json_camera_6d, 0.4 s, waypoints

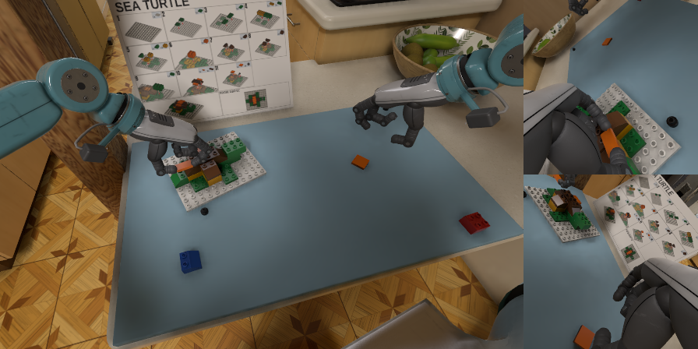R 224 -73 481, 0 61 79, -76 -52 40, 26, tips 16 19 106, 16 76 108, 6 44 74. L -152 -11 501, -1 66 75, -90 32 -30, 16, tips 18 -25 107, 18 -67 108, 7 -44 63. Base. Head -24 52. Camera 470, 0 -61 -79
{"right": {"position": [0.224, -0.073, 0.481], "rotation": [-0.654, 0.601, -0.460, -0.756, -0.515, 0.403], "gripper": 0.026, "thumb": [0.016, 0.019, 0.106], "index": [0.016, 0.076, 0.108], "middle": [0.006, 0.044, 0.074]}, "left": {"position": [-0.152, -0.011, 0.501], "rotation": [0.437, 0.675, -0.594, -0.899, 0.320, -0.298], "gripper": 0.016, "thumb": [0.018, -0.025, 0.107], "index": [0.018, -0.067, 0.108], "middle": [0.007, -0.044, 0.063]}, "base": [0.000, 0.000, 0.000], "head": [-0.419, 0.909]}

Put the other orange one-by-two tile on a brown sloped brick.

{"right": {"position": [0.224, -0.074, 0.481], "rotation": [-0.654, 0.601, -0.460, -0.756, -0.516, 0.402], "gripper": 0.026, "thumb": [0.016, 0.019, 0.106], "index": [0.016, 0.076, 0.108], "middle": [0.006, 0.044, 0.074]}, "left": {"position": [-0.112, -0.028, 0.519], "rotation": [0.519, 0.625, -0.583, -0.854, 0.380, -0.354], "gripper": 0.001, "thumb": [0.017, -0.030, 0.104], "index": [0.019, -0.060, 0.105], "middle": [0.007, -0.044, 0.063]}, "base": [-0.001, 0.000, 0.000], "head": [-0.418, 0.900]}
